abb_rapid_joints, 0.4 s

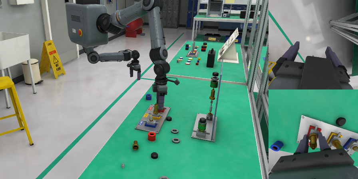R joints -25 123 -81 102 18 19 -49, 50 -702 849, 0 0 -100, -50 -87 0, 36. L joints 12 -6 -24 82 -6 -95 31, 461 41 704, 0 0 -100, 0 -100 0, 94. Torso joints 392. Base. Camera -853 -1607 1468, 57 72 -39, 78 -62 0
T_ROB_R: MoveAbsJ [-24.5,123.0,-81.2,101.6,18.0,18.9,-49.2], vmax, fine, tool0;
T_ROB_R: g_MoveTo 35.7;
T_ROB_L: MoveAbsJ [11.6,-5.8,-23.9,82.2,-6.5,-95.2,31.0], vmax, fine, tool0;
T_ROB_L: g_MoveTo 94.0;
Set_torso [392.2];
Set_base [0.0,0.0,0.0];

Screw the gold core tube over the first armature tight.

T_ROB_R: MoveAbsJ [-35.9,123.9,-78.7,101.1,27.9,17.2,-94.5], vmax, fine, tool0;
T_ROB_L: MoveAbsJ [11.6,-5.9,-23.8,82.3,-6.5,-95.4,30.9], vmax, fine, tool0;
Set_torso [391.1];
Set_base [-0.1,0.1,0.0];
